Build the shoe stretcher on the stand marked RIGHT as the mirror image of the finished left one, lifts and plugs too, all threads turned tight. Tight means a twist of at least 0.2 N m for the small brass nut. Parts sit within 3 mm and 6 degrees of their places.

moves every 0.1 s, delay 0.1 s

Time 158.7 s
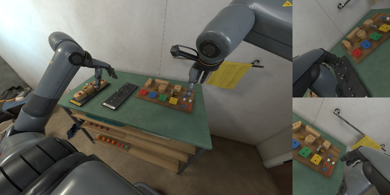C542 R546556329500600500549500587096t517487622i529606624m506607625r482607621e603524252 L448569360501600500450501413096t517513622i529394623m506393625r482393621e393581287 E529542

hold
R500498500 L500498500
R500492500e500492500 L500492500e500492500
R500484500e500483500 L500484500e500483499
R500477499e500477500 L500477499e500477500
R500473499e499476500 L500473499e500476502
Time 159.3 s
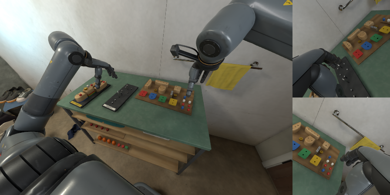C542 R546555329500600500549500587096t517487622i529606624m506607625r482607621e603524252 L448568360501600500450501413096t517513622i529394623m506393625r482393621e393580287 E529542

R500473500e499477500 L500473500e500476503
R500478500e500479500 L500478500e500479501
R500480500e500480500 L500480500e500480500
R500481500e500480500 L500481500e500481499
R500480500e500480500 L500480500e500480500
